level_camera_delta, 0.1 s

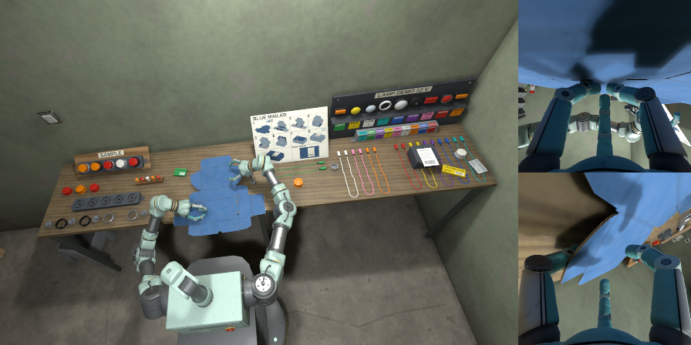R -281 1329 884, -76 62 20, -65 -72 -23, 70, tips 0 -44 147, 37 21 147, -37 21 147. L -442 1368 667, 77 64 7, -39 38 84, 11, tips 0 12 145, 11 -8 146, -13 -7 147. Base. Camera 2238, -9 83 55, 99 10 0

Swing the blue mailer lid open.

R487475484513487500499t500501500i500500500m500500500 L500506498499500501503t500504502i501501500m501500499 B500500500
